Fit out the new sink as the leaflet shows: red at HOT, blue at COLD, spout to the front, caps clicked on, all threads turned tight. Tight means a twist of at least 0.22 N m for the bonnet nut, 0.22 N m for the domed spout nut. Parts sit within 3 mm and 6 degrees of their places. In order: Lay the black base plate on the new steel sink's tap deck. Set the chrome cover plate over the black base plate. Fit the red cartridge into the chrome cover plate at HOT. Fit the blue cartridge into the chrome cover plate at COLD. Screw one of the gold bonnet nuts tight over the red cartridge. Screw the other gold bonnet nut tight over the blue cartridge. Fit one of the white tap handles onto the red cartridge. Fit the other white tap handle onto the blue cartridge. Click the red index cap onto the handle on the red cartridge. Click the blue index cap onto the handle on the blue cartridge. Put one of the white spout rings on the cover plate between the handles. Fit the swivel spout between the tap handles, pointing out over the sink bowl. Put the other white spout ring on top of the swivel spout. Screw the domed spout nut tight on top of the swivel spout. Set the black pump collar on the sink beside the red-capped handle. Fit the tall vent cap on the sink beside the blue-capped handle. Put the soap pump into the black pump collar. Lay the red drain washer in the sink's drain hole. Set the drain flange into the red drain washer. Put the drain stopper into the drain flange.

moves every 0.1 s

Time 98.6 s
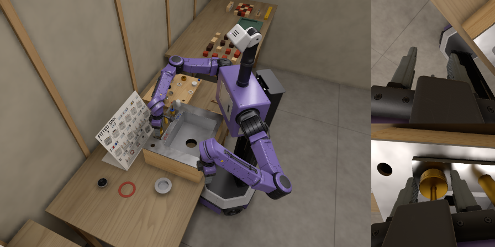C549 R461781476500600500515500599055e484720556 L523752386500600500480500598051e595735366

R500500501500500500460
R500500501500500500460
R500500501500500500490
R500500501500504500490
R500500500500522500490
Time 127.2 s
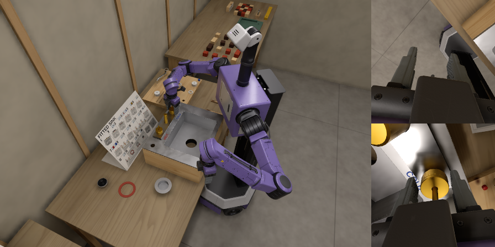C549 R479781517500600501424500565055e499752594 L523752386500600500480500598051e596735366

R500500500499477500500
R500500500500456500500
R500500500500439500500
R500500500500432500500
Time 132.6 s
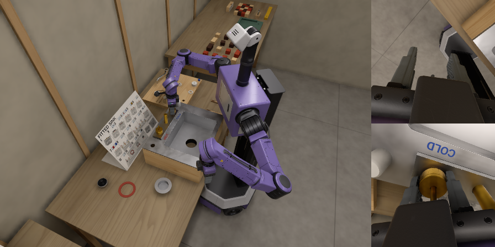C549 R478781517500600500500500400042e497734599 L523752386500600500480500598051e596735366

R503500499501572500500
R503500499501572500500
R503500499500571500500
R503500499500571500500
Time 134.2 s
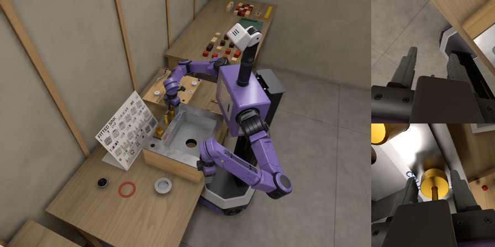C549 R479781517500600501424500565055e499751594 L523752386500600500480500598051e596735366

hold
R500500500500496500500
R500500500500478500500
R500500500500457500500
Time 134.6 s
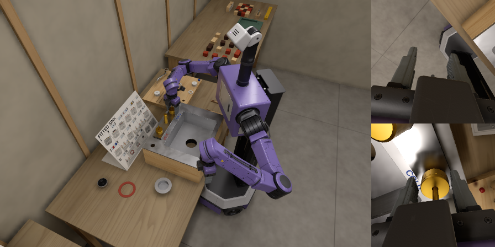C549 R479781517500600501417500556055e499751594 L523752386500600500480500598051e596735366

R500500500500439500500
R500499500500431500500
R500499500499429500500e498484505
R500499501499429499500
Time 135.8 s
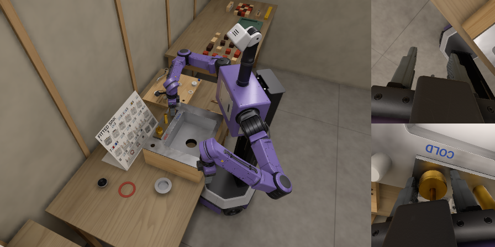C549 R479781517500600500516500401055e497735598 L523752386500600500480500598051e596735366

R500499500500428500500
R500500500500428500500e499487500
R500500501500428500500
R500500501500429500500
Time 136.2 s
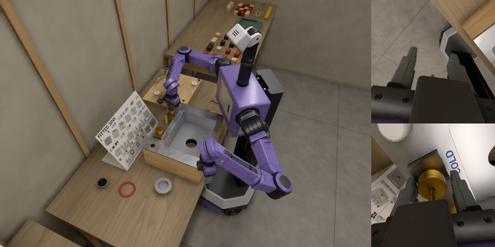C549 R479781517500600500582500443055e497730599 L523752386500600500480500598051e596735366

R500499500500429500500
R500500500500429499500e499488500
R500500500500428499500
R500500500500428499500
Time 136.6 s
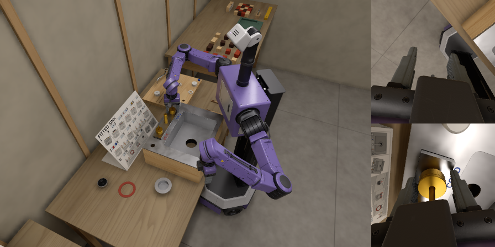C549 R479781517500600500598500518055e497726599 L523752386500600500480500598051e596735366

R500500500500428500500e500489499
R500499500500430500500
R500500500500437500500
R500500500500446499500
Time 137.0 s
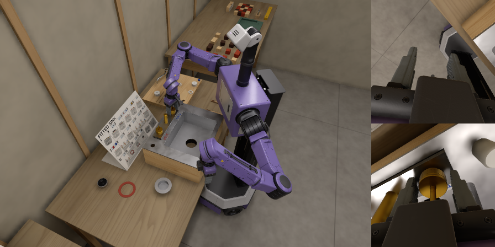C549 R479781517500600500559500580055e497722599 L523752386500600500480500598051e596735366

R500500500500459499500
R500500500500471500500
R500500500500483500500
hold
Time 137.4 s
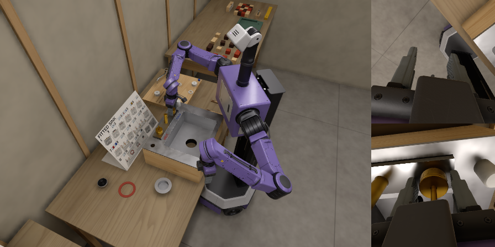C549 R479781517500600501531500595055e497720599 L523752386500600500480500598051e596735366

hold
hold
hold
R500500501500500500460
R500500501500500500460
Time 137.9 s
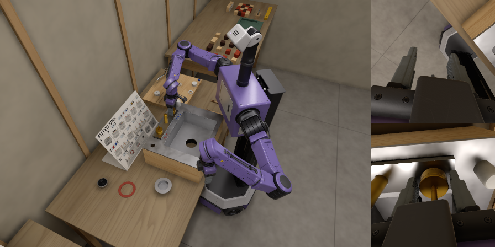C549 R479781517500600501530499595041e497720599 L523752386500600500480500598051e596735366

R500500500499500500460
Re501504502
R500500500500504500500
R500500500500522500500
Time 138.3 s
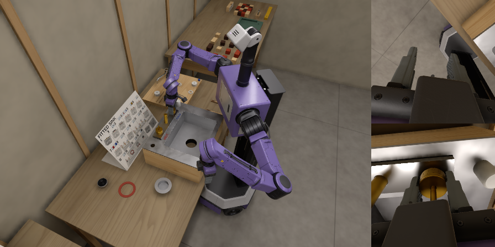C549 R479781517500600500531499595041e497720599 L523752386500600500480500598051e596735366

R500500500500543500500
R500500500500560500500e500511502
R500500500500568501500
R500500500500570501500
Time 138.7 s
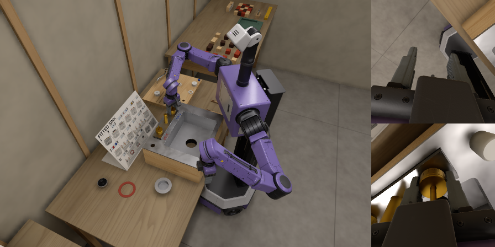C549 R479781517500600500581500558041e497723599 L523752386500600500480500598051e596735366

R500500500500571501500
R501500501500571500500e501512500
R501500501500571500500
R501500501500571500500
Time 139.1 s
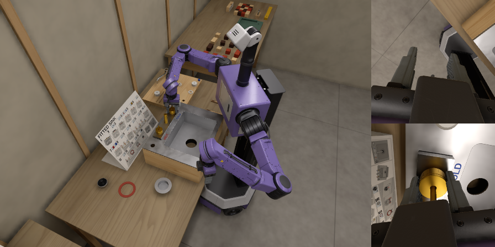C549 R478781517500600500600500494041e497727599 L523752386500600500480500598051e596735366

R502500501500571500500e501516500
R502500501500571501500
R502500501500571501500
R502500500500571500500
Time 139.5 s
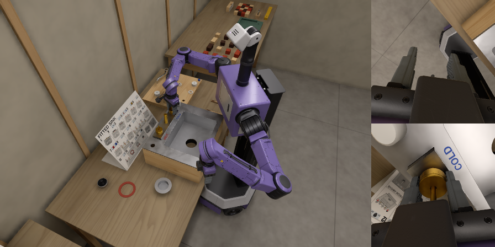C549 R478781517500600500558500419041e497731599 L523752386500600500480500598051e596735366

R503500500500571500500
R503500500500571500500
R503500500500571500500e501516498
R503500499500571500500
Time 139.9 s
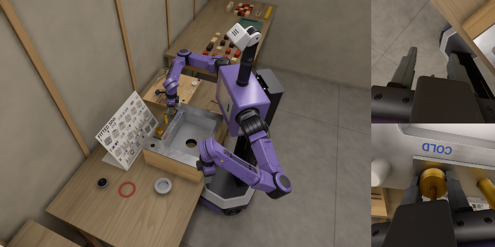C549 R478781517500600500483500401041e498735599 L523752386500600500480500598051e596735366

R503500499500570500500
R503500499500564500500
R503500499500557500500
R502500499500551500500e501515496
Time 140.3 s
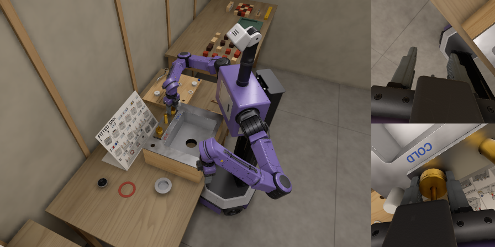C549 R478781518500600500423500436040e498740598 L523752386500600500480500598051e596735366

R502500499500548500500
R502500498500547500500
R502500498500547500500
R502500498500547500500
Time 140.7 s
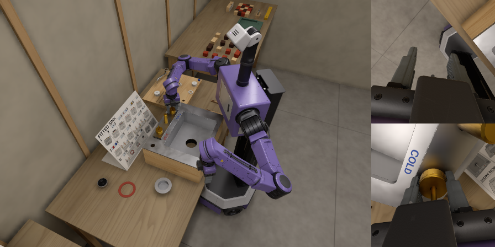C549 R478781518500600501402500483040e498744597 L523752386500600500480500598051e596735366

R502500498499547500500
R502500498499547500500
R502500499499548500500
R502500499500550500500
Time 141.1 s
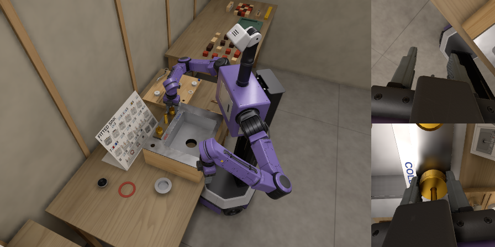C549 R478781517500600500405500532042e499747596 L523752386500600500480500598051e596735366

R502499500500547500500
R502499500500535500500
hold
R502500499500508500500
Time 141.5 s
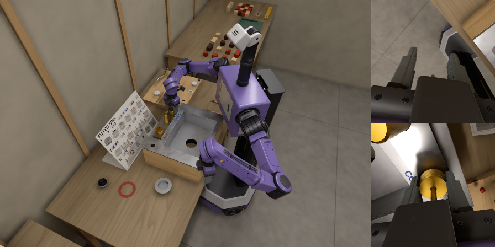C549 R478781517500600500422500562041e499750595 L523752386500600500480500598051e596735366

hold
hold
hold
R502499499500502500515
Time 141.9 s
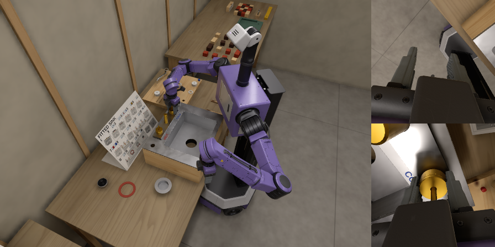C549 R478781517500600500423500563043e499751595 L523752386500600500480500598051e596735366

hold
hold
R500500500
R499492501
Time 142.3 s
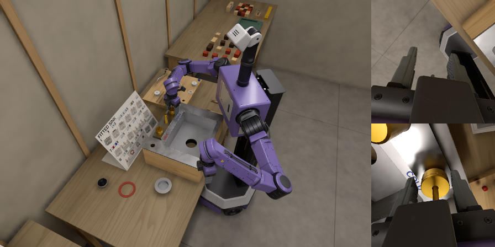C549 R479781517500600500424500565056e499751595 L523752386500600500480500598051e596735366

R499478502500498500500
R498461505500493500500
R496449509500484500500
R494450516500474500500
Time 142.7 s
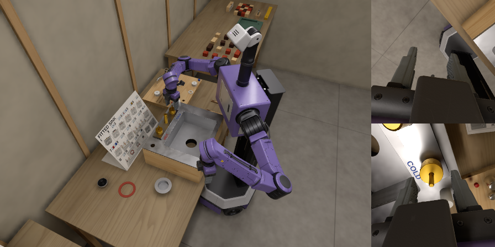C549 R478769519500600500418500557056e497745595 L523752386500600500480500598051e596735366

R491460522500464500500
R489475528501455499500
R487490532500448499500
R486502535500443499500
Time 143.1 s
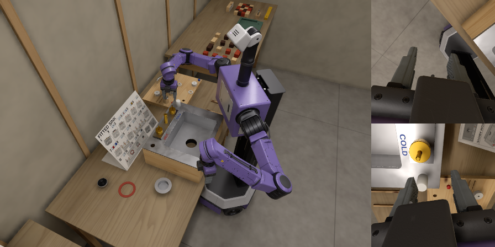C549 R474761527500600500401500511056e499734601 L523752386500600500480500598051e596735366

R486511537500441500500
R486516537500440500500
R486518537500440500500
R486519537500440500500
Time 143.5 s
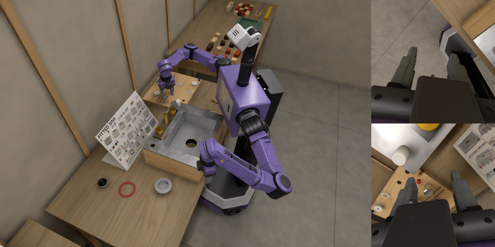C549 R470766539501600500415501447056e507731610 L523752386500600500480500598051e596735366

R486519537500440500500
R486520537500440500500
R486519537500440500500
R485519537500440501500
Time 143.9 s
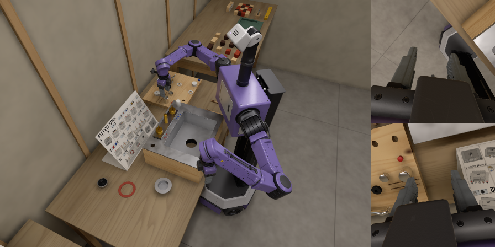C549 R465772551501600500466501406056e514729616 L523752386500600500480500598051e596735366

R486519537500440501500
R486520537500440500500
R486519537500440500500
R485519537500440500500
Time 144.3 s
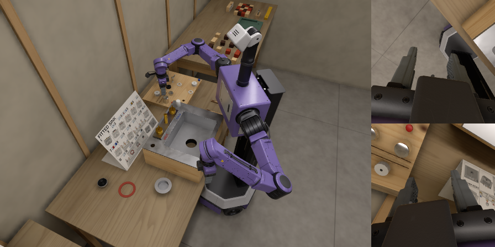C549 R460779563500600500531500405056e520728620 L523752386500600500480500598051e596735366

R486520537500440500500
R486520537500440500503
R486521537500440500500
R485521537500439500500
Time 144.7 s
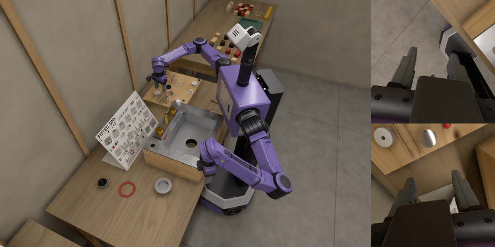C549 R455785574500600500583500444059e523728622 L523752386500600500480500598051e596735366

R486522537500439500500
R486523537500439500500
R486524537500440500500
R486526536500440500500e501506500 Le501500500
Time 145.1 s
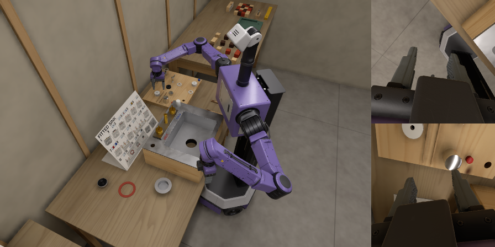C549 R451793586501600500600499508059e525728623 L523752386500600500480500598051e596735366

R486528537500440500500
R486531536500440500500
R486535536500441501500
R487537532500448501500
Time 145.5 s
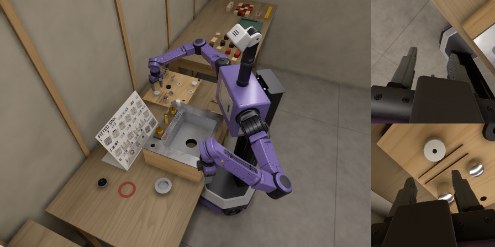C549 R446801596500600500579500561059e524730622 L523752386500600500480500598051e596735366

R491538525500460500500
R494530516500474500500
R497519508
hold
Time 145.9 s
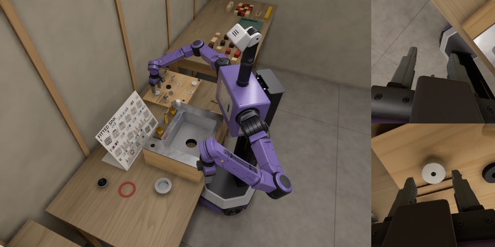C549 R444812603501600500551500586059e521732621 L523752386500600500480500598051e596735366

hold
hold
hold
R500510499
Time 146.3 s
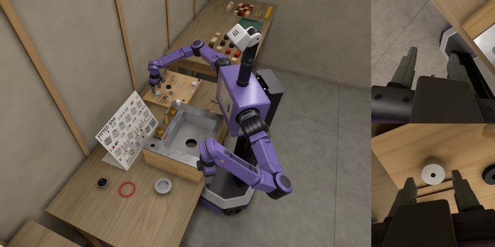C549 R444812603500600500551500586059e521732621 L523752386500600500480500598051e596735366

R500520499
R501528499
R501527500500500501500
R501520500
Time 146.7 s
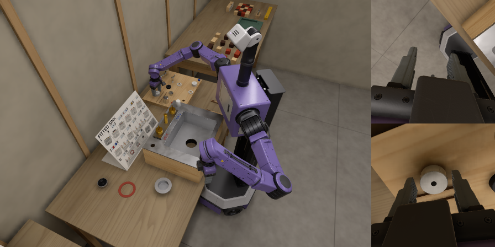C549 R444820603500600500551500586059e520734620 L523752386500600500480500598051e596735366

hold
hold
hold
hold
R500500500500500500460
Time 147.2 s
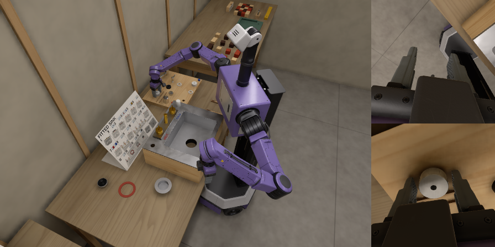C549 R444822603500600500551500586059e520734620 L523752386500600500480500598051e596735366

R500500500500500500460
R500500500500500500460
R500499500500500500490
R500491498500500500490
R500477494500500500490
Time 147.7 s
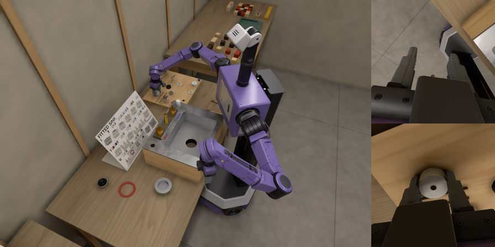C549 R444822603500600500551500586043e520734620 L523752386500600500480500598051e596735366

R501462484
R504452472
R506448459500499500500e503492502
R507449449500498499500e500495500
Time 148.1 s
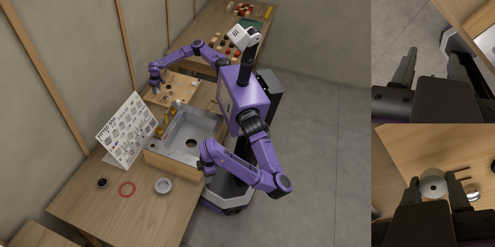C549 R445809595499600500551500586043e522731621 L523752386500600500480500598051e596735366

R507453443
R507457440500498499500
R507460438
R508462436500498500500
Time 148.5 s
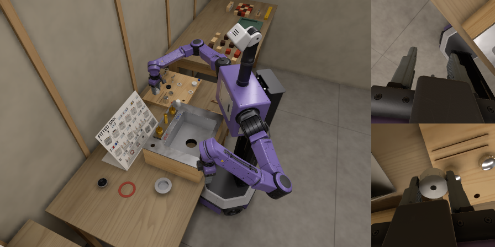C549 R447794577500600500549500587043e519730620 L523752386500600500480500598051e596735366

R508463435500498500500
R508465434500498500500
R508466433500498500500
R508467433500498500500
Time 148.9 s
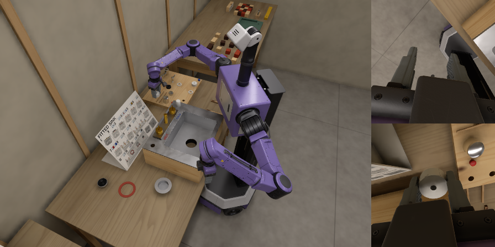C549 R450783556499600501547500588043e511727614 L523752386500600500480500598051e596735366

R508468433500498500500e466493469
R509469433500497500500e467494466
R509470432
R509471432499498499500
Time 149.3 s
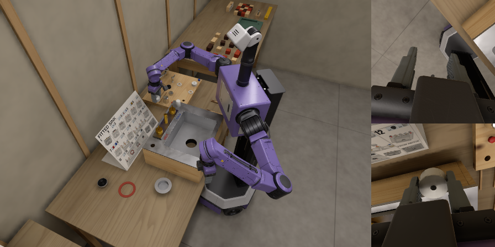C549 R453773535499600501545499589043e500725603 L523752386500600500480500598051e596735366

R508472431499498499500
R509473431
R509475430500498500500e474490447
R509476430500498501500
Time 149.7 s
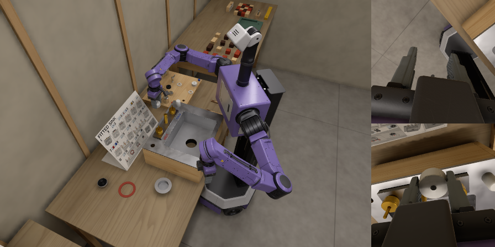C549 R456764513500600501543499590043e491721587 L523752386500600500480500598051e596734366

R509479429499497501500
R509483428
R509490431499498500500
R508500437500498500500
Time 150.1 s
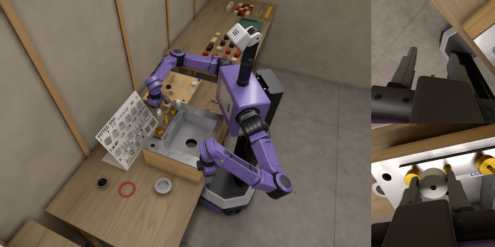C549 R459758490500600501541499591043e485717568 L523752386500600500480500598051e596734366

R506510450
R504519466
R502521482
R500515493
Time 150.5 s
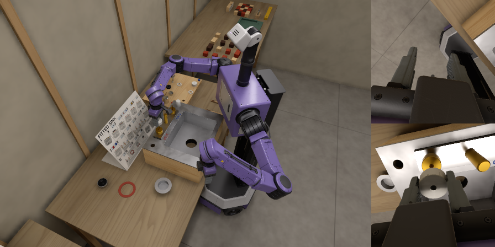C549 R461762476500600501540499592043e485718555 L523752386500600500480500598051e596734366

hold
hold
hold
hold
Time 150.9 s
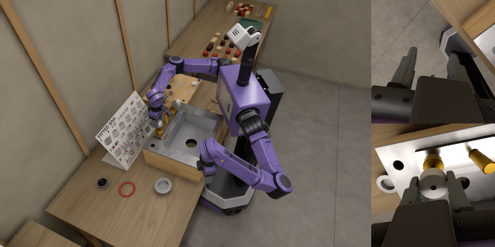C549 R461764476500600501540499592043e485720555 L523752386500600500480500598051e596734366

R500502501
R500504501499500500500
R500506501
R500506501
